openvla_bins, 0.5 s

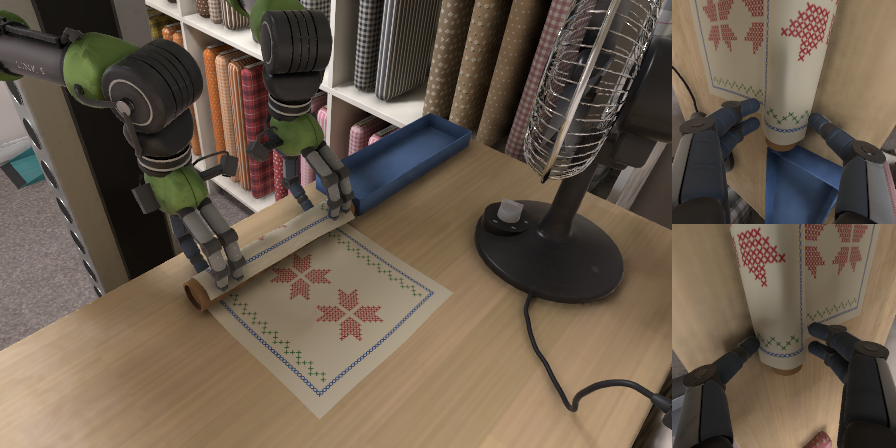R -154 59 605, 34 90 29, 63 2 -78, 53, tips 0 -36 146, 12 34 146, -12 35 147. L -20 -26 711, 34 90 28, -63 -1 78, 54, tips 0 36 145, 12 -34 146, -12 -35 146. Base. Camera 482, 4 -76 -65

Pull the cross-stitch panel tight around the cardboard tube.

129 130 129 128 128 128 54 128 135 128 128 121 128 128 121 128 129 130 129 128 128 128 53 128 120 128 128 135 128 128 135 128 128 128 128
